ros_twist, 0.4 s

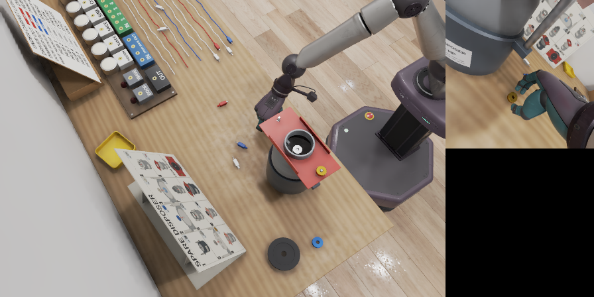R 603 -202 43, 0 0 -100, 97 26 0, 32, tips 15 23 124, 24 71 125, 6 70 126, -10 42 57, -22 41 51. Base. Camera 1023 260 1207, -18 -37 -91, -85 53 -5

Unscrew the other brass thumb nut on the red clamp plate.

twist: {linear: {x: -0.081, y: -0.083, z: 0.142}, angular: {x: 0.00, y: 0.00, z: -0.14}}
gripper: {position: 0.036}
thumb: {thumb_x: 0.000, thumb_y: 0.000, thumb_z: 0.000}
index: {index_x: 0.000, index_y: 0.000, index_z: 0.000}
middle: {middle_x: 0.000, middle_y: 0.000, middle_z: 0.000}
ring: {ring_x: -0.001, ring_y: -0.001, ring_z: 0.009}
little: {little_x: 0.001, little_y: -0.003, little_z: 0.013}
cmd_vel: {linear: {x: 0.000, y: 0.000}, angular: {z: 0.000}}
